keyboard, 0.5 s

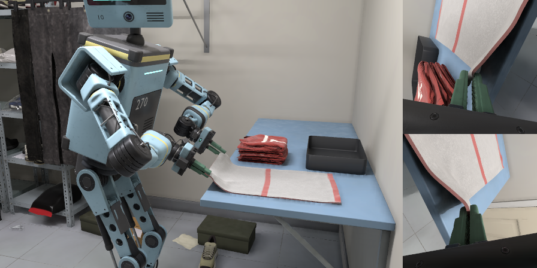R 21 475 1286, 85 49 -19, 45 -86 -22, 3. L 89 477 1541, 81 50 -29, -51 86 6, 8. Base. Camera 1361, 0 25 97, 100 0 0

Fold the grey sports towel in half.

R> d19 r50 s8 i7 q1 j9 x3 L> d26 r51 s6 k1 e2 j12 x3
